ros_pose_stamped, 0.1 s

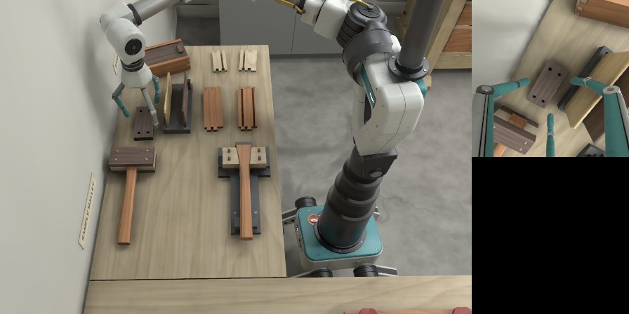R 649 -212 56, 0 0 -100, -100 5 0, 100, tips 0 -56 199, 49 28 200, -49 28 200. Camera 460 707 1125, -5 -56 -83, -100 10 -1
pose: {position: {x: 0.6489, y: -0.2120, z: 0.0558}, orientation: {x: 0.691, y: -0.723, z: 0.000, w: 0.000}}
gripper: {position: 0.1001}
thumb: {thumb_x: 0.0000, thumb_y: -0.0562, thumb_z: 0.1994}
index: {index_x: 0.0488, index_y: 0.0282, index_z: 0.1997}
middle: {middle_x: -0.0491, middle_y: 0.0285, middle_z: 0.1999}

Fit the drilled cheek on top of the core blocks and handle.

pose: {position: {x: 0.6501, y: -0.2133, z: 0.0531}, orientation: {x: 0.688, y: -0.726, z: 0.003, w: -0.001}}
thumb: {thumb_x: 0.0000, thumb_y: -0.0564, thumb_z: 0.1994}
index: {index_x: 0.0485, index_y: 0.0285, index_z: 0.1997}
middle: {middle_x: -0.0490, middle_y: 0.0285, middle_z: 0.1999}
